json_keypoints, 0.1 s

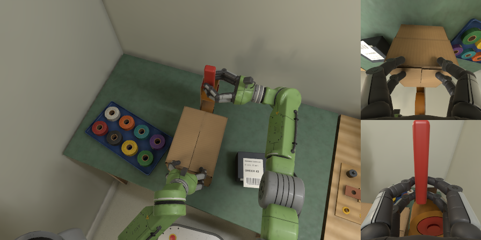R 661 41 1201, 6 100 0, 98 -6 17, 15, tips 19 -15 145, 18 17 146, -18 16 146, -18 -15 146. L 386 55 1053, 54 -4 -84, 7 100 0, 65, tips 18 41 147, 18 -41 146, -18 -41 147, -18 42 146. Base. Camera 196 -19 1901, 40 16 -90, 23 -97 -6
{"right": {"points": [654.1, -78.3, 1201.2, 643.8, 42.5, 1198.1, 678.5, 40.4, 1204.0], "thumb": [18.9, -14.7, 145.4], "index": [18.4, 16.6, 145.8], "middle": [-18.4, 15.9, 146.0], "ring": [-18.4, -15.4, 146.1]}, "left": {"points": [320.8, 59.2, 1153.8, 389.0, 97.2, 1053.1, 383.4, 12.0, 1053.4], "thumb": [18.3, 40.8, 146.9], "index": [18.4, -40.6, 146.4], "middle": [-18.4, -41.3, 146.6], "ring": [-18.4, 41.7, 146.4]}, "base": [0.0, 0.0, 0.000]}

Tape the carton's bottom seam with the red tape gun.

{"right": {"points": [655.2, -78.2, 1202.3, 652.3, 42.2, 1200.2, 672.3, 41.0, 1203.7], "thumb": [18.8, 9.9, 132.7], "index": [18.4, -20.5, 124.0], "middle": [-18.4, -20.8, 124.2], "ring": [-18.4, 23.1, 122.5]}, "left": {"points": [324.2, 60.6, 1146.2, 390.5, 98.6, 1044.2, 384.6, 13.0, 1044.6], "thumb": [18.3, 41.5, 146.9], "index": [18.4, -40.9, 146.5], "middle": [-18.4, -45.5, 147.4], "ring": [-18.4, 44.7, 147.4]}, "base": [0.0, 0.1, 0.000]}
